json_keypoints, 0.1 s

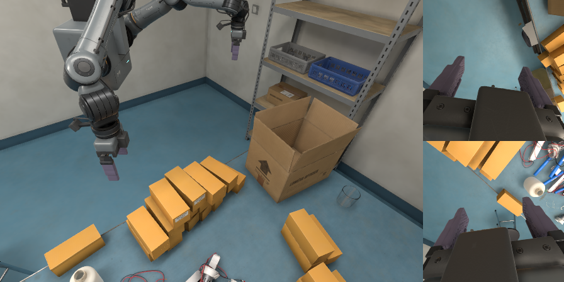R 244 -580 449, 0 0 -100, 7 -100 0, 94. L 624 148 528, 0 0 -100, 0 -100 0, 94. Base. Camera 510 -1045 969, 2 75 -66, 100 2 5
{"right": {"points": [244.3, -580.6, 569.3, 240.5, -523.4, 449.4, 248.1, -637.2, 449.1]}, "left": {"points": [624.1, 147.8, 648.3, 624.2, 90.8, 528.3, 624.2, 204.8, 528.3]}, "base": [0.0, 0.0, 0.000]}

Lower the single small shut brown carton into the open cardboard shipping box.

{"right": {"points": [215.5, -588.4, 526.7, 207.0, -531.8, 406.8, 224.0, -644.5, 406.5]}, "left": {"points": [624.0, 147.8, 648.2, 624.1, 90.8, 528.2, 624.1, 204.8, 528.2]}, "base": [0.1, 0.1, 0.000]}
